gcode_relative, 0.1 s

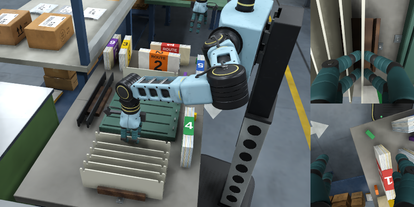R 312 -343 182, 0 0 -100, 0 100 0, 112, tips 19 -66 131, 19 66 131, -19 66 131, -19 -66 131. L 275 473 88, 0 0 -100, 26 -97 0, 0, tips 18 8 130, 19 -7 131, -19 -7 131, -19 8 131. Base. Camera -83 1088 811, 32 -71 -62, -91 -42 2

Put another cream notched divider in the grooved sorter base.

T1 G91 G1 X-0.4 Y0.0 Z0.1
T2 G91 G1 X4.8 Y-14.4 Z6.2
